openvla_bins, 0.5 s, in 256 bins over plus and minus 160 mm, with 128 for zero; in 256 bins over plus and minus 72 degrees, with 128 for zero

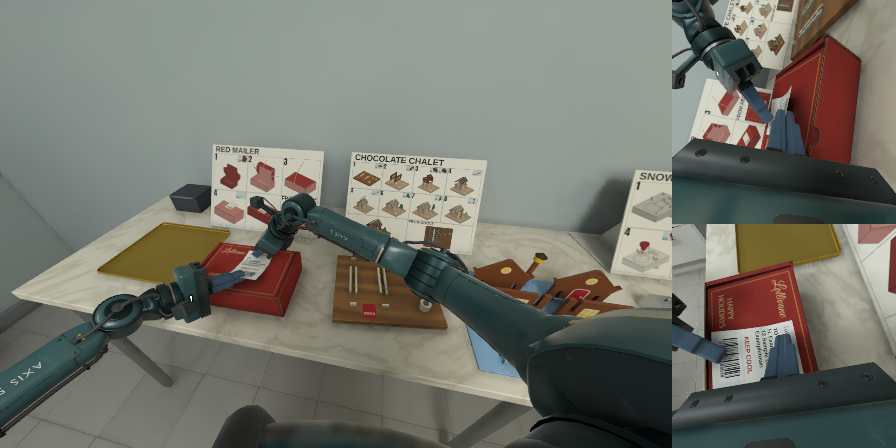R -214 77 613, -64 53 56, 18 -61 77, 0. L -236 126 540, 68 -17 72, -6 96 28, 0. Base. Camera 1316, 0 -81 -59

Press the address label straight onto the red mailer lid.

128 128 128 128 128 128 1 126 127 123 128 128 128 40 128 128 128
